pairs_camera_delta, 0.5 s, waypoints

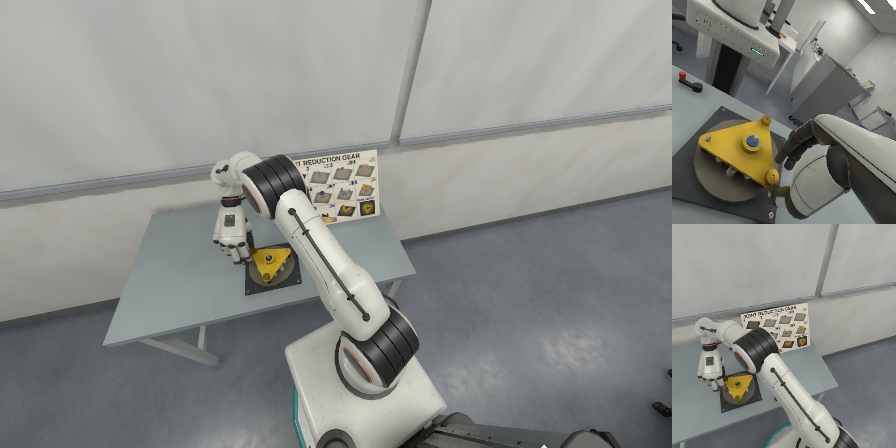R -333 106 858, 0 65 76, 4 76 -65, 36, tips 23 38 177, 34 96 178, 9 96 178, -14 57 94, -30 55 85. Camera 804, 0 -64 -77

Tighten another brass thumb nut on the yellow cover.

position x=+31 y=+4 z=-5 rotation rx=+0.4 ry=-0.1 rz=+0.0 grip=+1 thumb thumb_x=-1 thumb_y=-1 thumb_z=+0 middle middle_x=+0 middle_y=+1 middle_z=+0 little little_x=+1 little_y=+0 little_z=-1
